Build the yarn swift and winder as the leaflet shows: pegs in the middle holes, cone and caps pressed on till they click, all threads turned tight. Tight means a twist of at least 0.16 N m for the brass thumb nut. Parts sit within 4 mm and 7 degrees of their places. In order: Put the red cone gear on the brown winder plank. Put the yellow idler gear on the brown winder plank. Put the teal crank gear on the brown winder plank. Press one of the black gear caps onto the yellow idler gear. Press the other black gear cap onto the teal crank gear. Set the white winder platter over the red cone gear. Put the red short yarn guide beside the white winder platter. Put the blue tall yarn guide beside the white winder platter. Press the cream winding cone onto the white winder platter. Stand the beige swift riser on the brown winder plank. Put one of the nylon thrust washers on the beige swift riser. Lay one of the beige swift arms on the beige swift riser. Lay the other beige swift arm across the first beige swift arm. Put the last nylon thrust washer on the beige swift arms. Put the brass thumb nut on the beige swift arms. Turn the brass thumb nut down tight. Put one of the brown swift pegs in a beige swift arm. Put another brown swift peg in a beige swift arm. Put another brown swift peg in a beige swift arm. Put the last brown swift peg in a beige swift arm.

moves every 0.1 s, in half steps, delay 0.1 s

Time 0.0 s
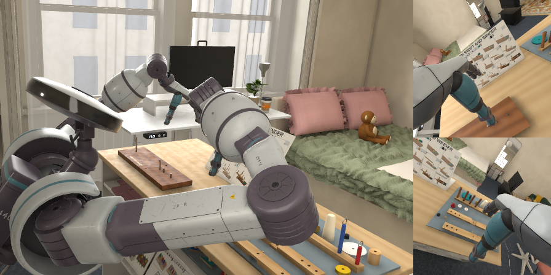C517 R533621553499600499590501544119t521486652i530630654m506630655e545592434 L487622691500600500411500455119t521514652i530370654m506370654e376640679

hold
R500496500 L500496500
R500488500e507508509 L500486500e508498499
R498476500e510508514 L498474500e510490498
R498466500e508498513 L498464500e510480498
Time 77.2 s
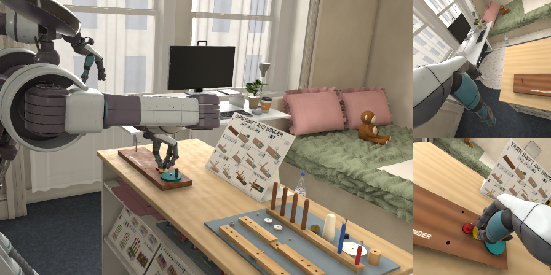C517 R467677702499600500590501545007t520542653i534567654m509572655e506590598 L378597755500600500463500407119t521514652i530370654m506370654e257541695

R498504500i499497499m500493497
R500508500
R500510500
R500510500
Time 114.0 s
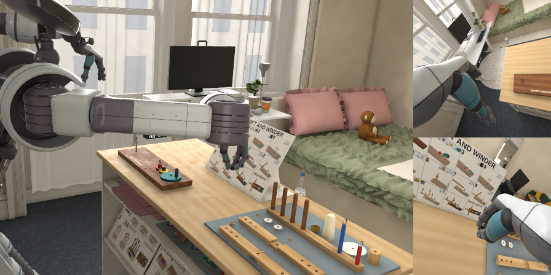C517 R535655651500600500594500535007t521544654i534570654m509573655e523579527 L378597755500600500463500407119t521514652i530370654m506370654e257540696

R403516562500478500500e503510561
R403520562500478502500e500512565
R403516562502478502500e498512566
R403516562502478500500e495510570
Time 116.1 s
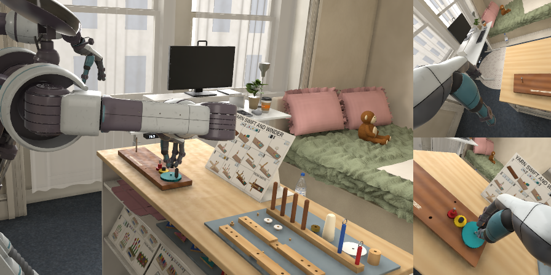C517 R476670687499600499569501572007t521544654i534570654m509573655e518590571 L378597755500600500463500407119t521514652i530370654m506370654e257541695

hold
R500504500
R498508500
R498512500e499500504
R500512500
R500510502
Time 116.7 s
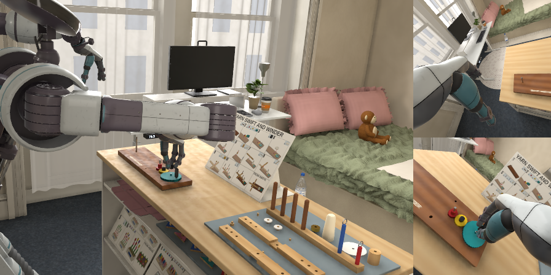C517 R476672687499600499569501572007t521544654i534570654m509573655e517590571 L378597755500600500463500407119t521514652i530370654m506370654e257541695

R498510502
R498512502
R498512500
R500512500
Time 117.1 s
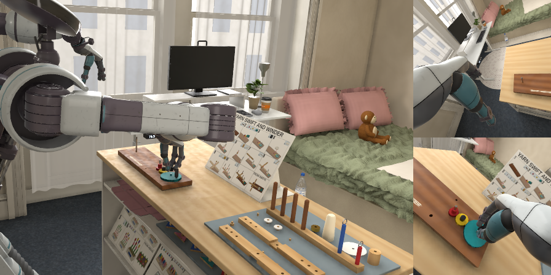C517 R476674687499600499569501572007t521544654i534570654m509573655e517592571 L378597755500600500463500407119t521514652i530370654m506370654e257541695

R500512500
R500510500
R500508500
R500508500
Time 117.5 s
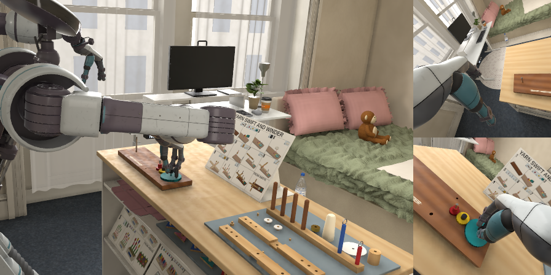C517 R476677687499600499569501572007t521544654i534570654m509573655e517593571 L378597755500600500463500407119t521514652i530370654m506370654e257541695

R500510500
R500510500
R500510500
R500510500t501510497i499496499m499493497
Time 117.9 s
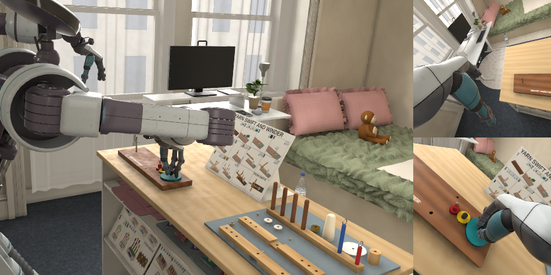C517 R476679687499600499569501572007t521544654i534570654m509573655e517595572 L378597755500600500463500407119t521514652i530370654m506370654e257541695

R500508500
R500506500
R500506500
R500500500
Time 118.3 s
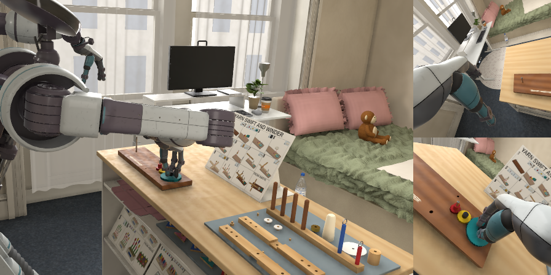C517 R476680687499600500569501572007t522544654i533570655m509572655e517596572 L378597755500600500463500407119t521514652i530370654m506370654e257541695

hold
hold
hold
hold
hold
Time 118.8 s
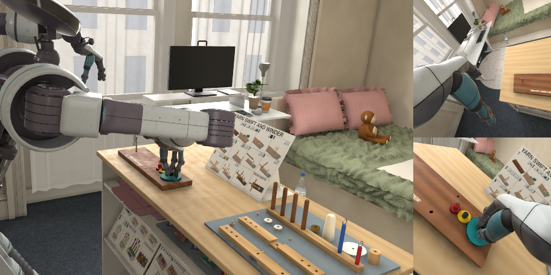C517 R476680687499600499569501572007t522544654i533570655m509572655e517596572 L378597755500600500463500407119t521514652i530370654m506370654e257541695

Rt500509498m500495498
Rt500504499i500498499m500498499
Rt500499500i500501500m500501500
hold
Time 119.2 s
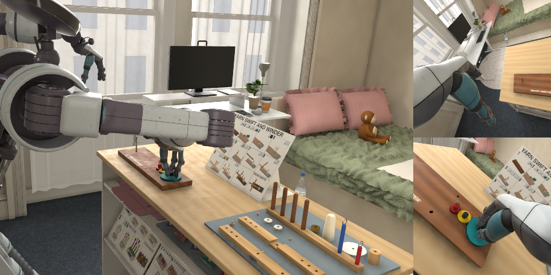C517 R476680687499600499569501572008t521543654i534570655m509573655e517596572 L378597755500600500463500407119t521514652i530370654m506370654e257541695

Ri500501500m500501500
Rt500499500i500501500m500501500
Rt500498500i500503500m500502500
Rt500497500i500503500m500503500
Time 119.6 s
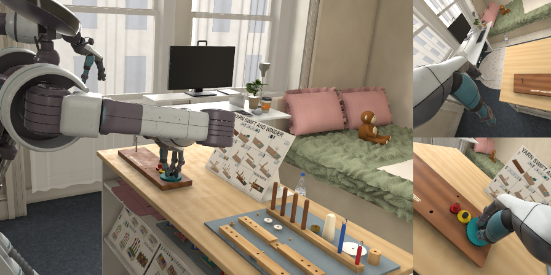C517 R476680687499600499569501572011t521541654i534572655m509574655e517596572 L378597755500600500463500407119t521514652i530370654m506370654e257541695

Rt500498500
Rt500500499m500501500
Ri500501500m500499500
R500496500t500501500
R502492500
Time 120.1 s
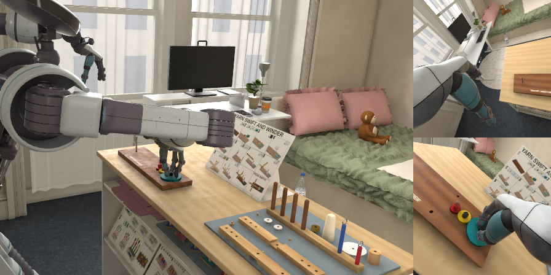C517 R476680687499600499569501572015t521540653i534575655m509577655e517596572 L378597755500600500463500407119t521514652i530370654m506370654e257541695

R502486500
R502482500
R502486500
R502492500502500500500
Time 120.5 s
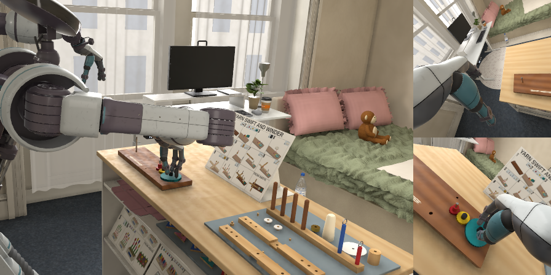C517 R476677687499600499569501572015t521540654i534575655m509576655e517595571 L378597755500600500463500407119t521514652i530370654m506370654e257541695

hold
Rt500504500i500497500m500497500
Rt500506500i500495500m500495500
Rt500506500i500495500m500495500
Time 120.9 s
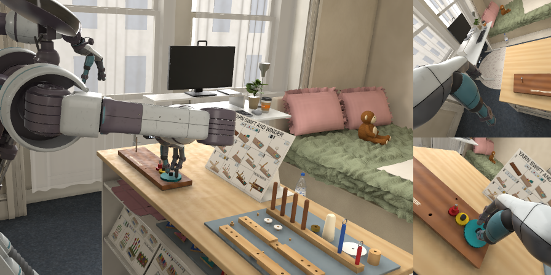C517 R476676687499600500569501572013t521541654i534575655m509575655e517594571 L378597755500600500463500407119t521514652i530370654m506370654e257541695

Rt500506500i500494500m500495500
Rt500506500i500495500m500495500
Ri500494500m500495500
Rt500505498i499497499m500497499
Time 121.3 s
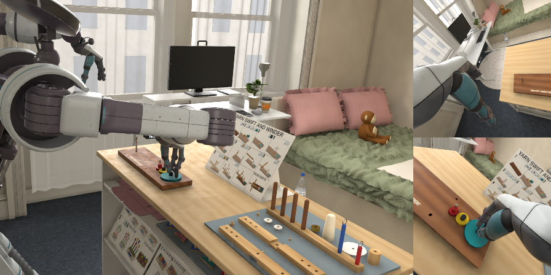C517 R476676687499600500569501572000t522549654i534568655m509569655e517594571 L378597755500600500463500407119t521514652i530370654m506370654e257541695

Rt501511496i499494498m500494497
Rt501515494i498492497m500493496
Rt502516494i498491497m499492496
Rt501509498i499495499m499496499
R500502500t500502500i500499500m500499500
R500508500m501500500
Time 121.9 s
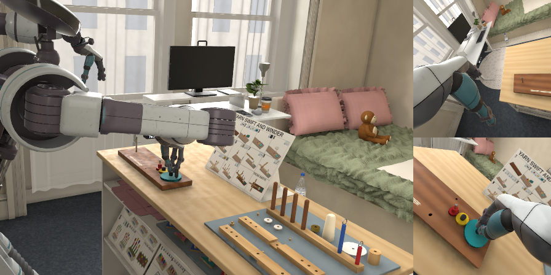C517 R476676687499600500569501572000t521553652i534564655m508564654e517594571 L378597755500600500463500407119t521514652i530370654m506370654e257541695

R500512500t500501500
R498516500t500502499
R498516500t501508497i499496498m499497499
Rt501514495i498493497m499494498
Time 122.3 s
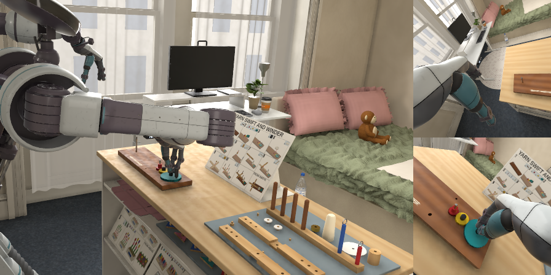C517 R477677687499600501569500572000t522552653i534565655m509564653e517595571 L378597755500600500463500407119t521514652i530370654m506370654e257541695

Rt502519493i497490496m499492497
R500516502t503521491i497490496m499491496
Rt503523491i497490496m499490496
hold
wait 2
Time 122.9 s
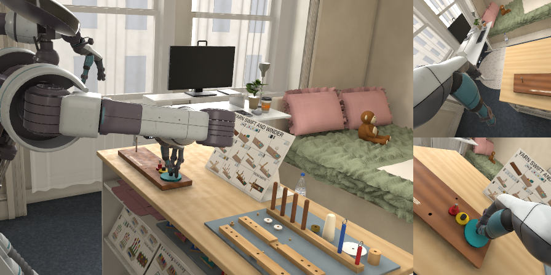C517 R476677687499600500569500572000t521553653i533563654m508563653e517595571 L377597755500600500463500407119t521514652i530370654m506370654e257541695

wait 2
R500504502
R500502502t503522491i498490496m499492496
R500486500t502507496i500501499m500503499
R502464498t501482501i502519502m501521502
R516448488500502500500t501468502i501535501m501536503e509464483
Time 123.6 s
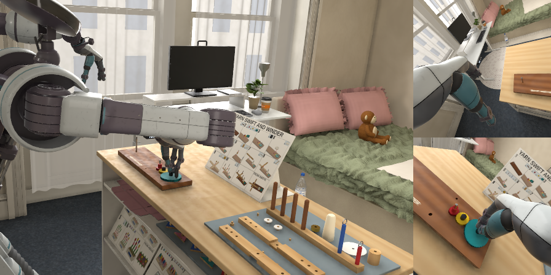C517 R476676687499600500569501572000t521555652i533565655m508564653e517595570 L378597755500600500463500407119t521514652i530370654m506370654e257541695

R532448475500506500500t500464502m500528501e511462469
R557458458500510500500t499474500i499517499m500518499e515470446
R576472443500514500500i499507499e518476426
R587482433498516500500t500495499e517484418
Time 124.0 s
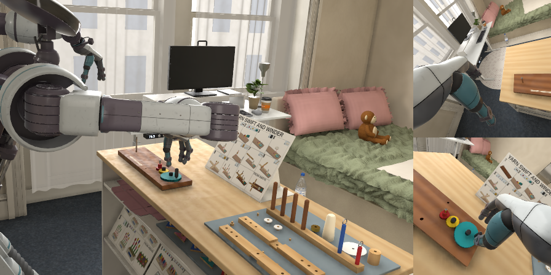C517 R483666682499600500572500569057t522520654i534598656m509597655e520588563 L377597755500600500463500407119t521514652i530370654m506370654e257541695

R592484431498518500500e513486415
R592484431500518502500e509486414
R590482431500518500500e505484416
R590484429498518500500e502486419
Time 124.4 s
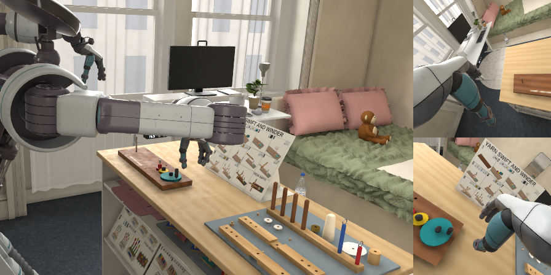C517 R502662668499600500580501560065t522515653i534601655m509601655e523585545 L378597755500600500463500407119t521514652i530370654m506370654e257541695

R592482431498516500500e500484423
R592488431498516500500e498490425
R594484432500518500500e495490426
R594482432500518500500e493488430
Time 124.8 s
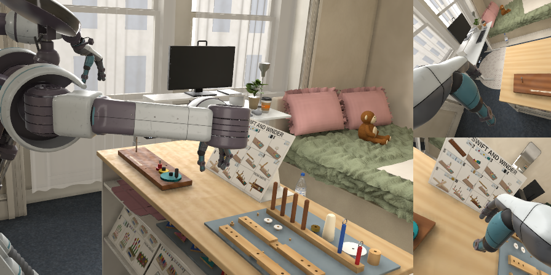C517 R521659654499600500587501550065t522515653i534601655m509601655e523582529 L378597755500600500463500407119t521514652i530370654m506370654e257541695

R592484429500518500500e490490434
R592480431500518498500e489488440
R592484429498518498500e489492442
R590486431498516500500e490494450
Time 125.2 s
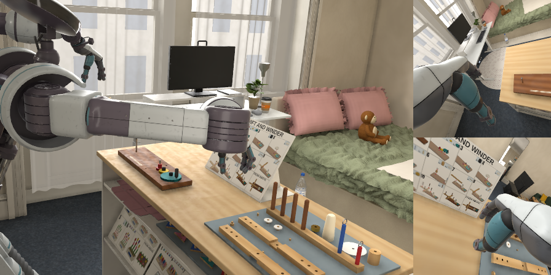C517 R541654639499600501593501538065t522515653i534601655m509601655e521580514 L378597755500600500463500407119t521514652i530370654m506370654e257540695

R592482431500518500500e488492449
R592484431500518500500e488494458
R592486431500518498500e489496464
R592494431500518498500e491500468
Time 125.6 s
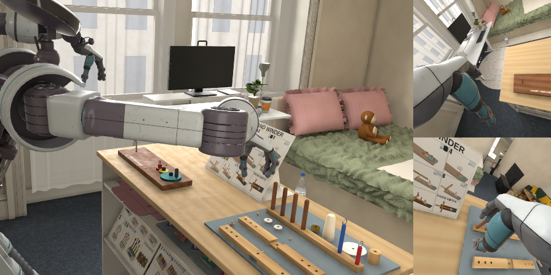C517 R561651625499600500597501526065t522515653i534601655m509601655e519578504 L378597755500600500463500407119t521514652i530370654m506370654e257541695

R594498430498518498500e490500470
R594500430498518500500e492500476
R592500429500516500500e493502481
R592502431500516498500e496502487
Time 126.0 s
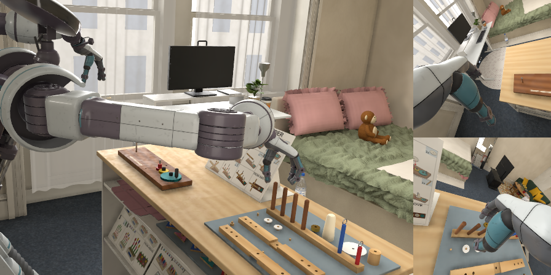C517 R581650610499600500599501513065t522515653i534601655m509601655e517578498 L378597755500600500463500407119t521514652i530370654m506370654e257541695

R592500429500518498500e497502491
R592500429500518498500e499504496
R592502431500518498500e500504500
R589516433500518498500e503508507
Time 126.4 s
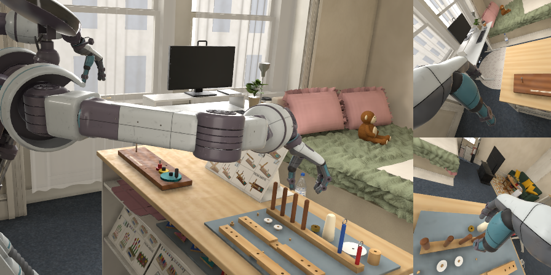C517 R600650595499600500600501501065t522515653i534601655m509601655e516579496 L378597755500600500463500407119t521514652i530370654m506370654e257541695

R587528437498516498500e506514515
R582544440498516498500e505520519
R578556441500514498500e508524526
R573568445500514498500e508530530
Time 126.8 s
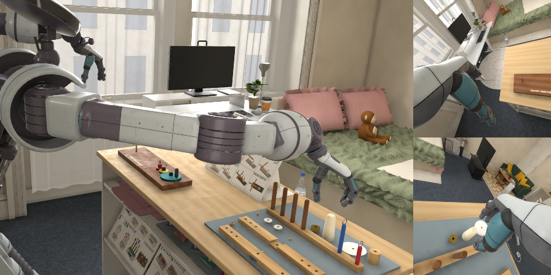C517 R619656582499600500599502488065t522515653i534601655m509601655e517581499 L378597755500600500463500407119t521514652i530370654m506370654e257541695

R571568446500514498500e511534536
R559572457498512498500e510536540
R546572467499508496500e507536535
R527570484499504496500e504534529
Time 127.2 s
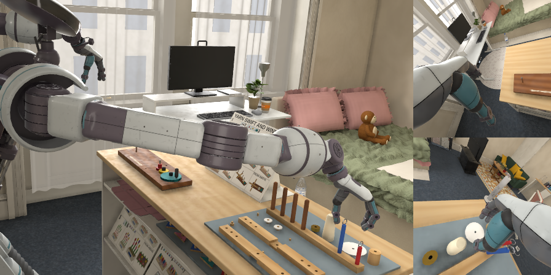C517 R633670570498600500598502479065t522515653i534601655m509601655e519588506 L378597755500600500463500407119t521514652i530370654m506370654e257541695

R511566492
R500552500
R500532500500502498500
R500516502
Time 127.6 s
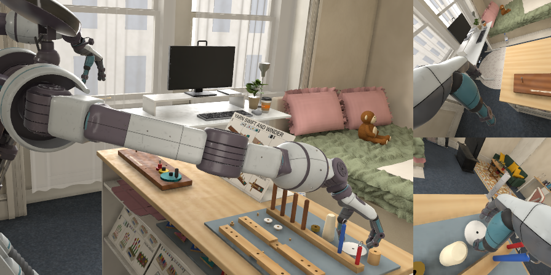C517 R637683568499600500597501477065t522515653i534601655m509601655e520595511 L378597755500600500463500407119t521514652i530370654m506370654e257541695

R498508502
hold
hold
hold
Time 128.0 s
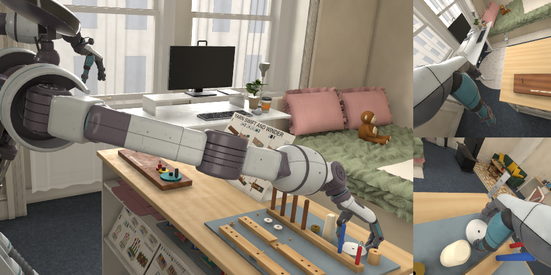C517 R637685568500600500597500476065t522515653i534601655m509601655e520596512 L378597755500600500463500407119t521514652i530370654m506370654e257541695

hold
R500502502
R500504500
R500506500500498500500
R498508500
R498508500
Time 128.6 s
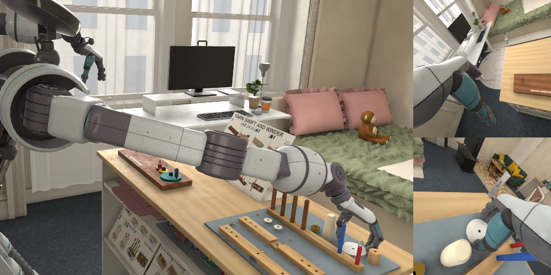C517 R637686568500600500597500477065t522515653i534601655m509601655e520596512 L378597755500600500463500407119t521514652i530370654m506370654e257541695

hold
R500502500
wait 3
R500504500i500500499
Rm500501500
Rt499499501
R500504500t500502500i500498500m500498500
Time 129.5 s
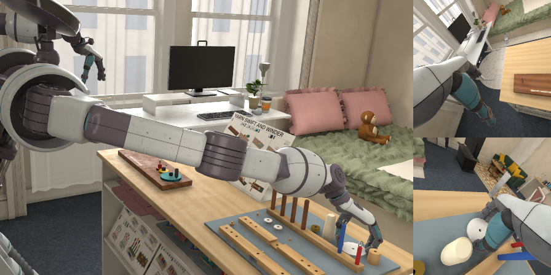C517 R637687568500600500597500477066t521515653i534601654m509601654e520597512 L378597755500600500463500407119t521514652i530370654m506370654e257541695

Rt500506500i500495500m500494500
R500506500t500509500i500491500m500491500
Rt500512500i500489500m500488500
R500506500t500511500i500489501m500500499
Rt500501500i500501500m500498499
